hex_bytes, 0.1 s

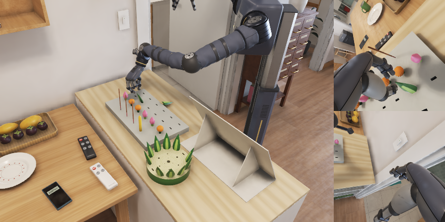R 109 504 1662, 0 100 0, -100 0 6, 96, tips 15 -12 123, 21 106 124, 4 106 125, -13 107 122, -28 104 102. L -157 834 1303, 19 98 -8, 81 -11 58, 20, tips 15 -29 124, 24 -64 125, 7 -64 125, -10 -41 66, -21 -39 60. Base. Camera 959, 1 60 80, 100 -2 0

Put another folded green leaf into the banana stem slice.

800800800800800800000800800800800800800800800800800800800800800800800800800800800800CAE800800800800800800800800800800800800800800800800800800
